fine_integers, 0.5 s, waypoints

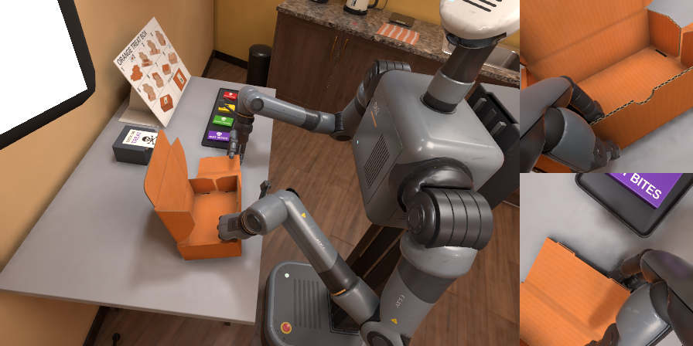R 467 -237 53, 7 87 -49, 7 -50 -86, 64, tips 17 7 124, 27 87 125, 6 87 124, -16 87 121. L 405 58 61, -25 -34 -91, -96 -1 27, 0, tips 17 -38 123, 24 -51 123, 6 -51 123, -13 -49 121. Base. Camera 400 525 804, -4 -69 -73, -99 -7 12
46736,-23748,5290,-20885,-327,-1099,6403,1680,666,12391,2724,8714,12463,560,8724,12439,-1618,8705,12129,40463,5751,6139,19746,-18579,739,0,1657,-3778,12333,2389,-5134,12331,560,-5059,12349,-1276,-4921,12073,0,0,0

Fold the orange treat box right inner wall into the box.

47193,-23505,6408,-20825,-328,-1109,6390,1683,723,12389,2686,8715,12463,560,8745,12442,-1650,8761,12128,39552,5549,2844,20520,-19864,2612,26,2241,-7376,10433,2298,-3441,11473,560,-4155,11868,-1247,-4476,11821,-4,-1,2
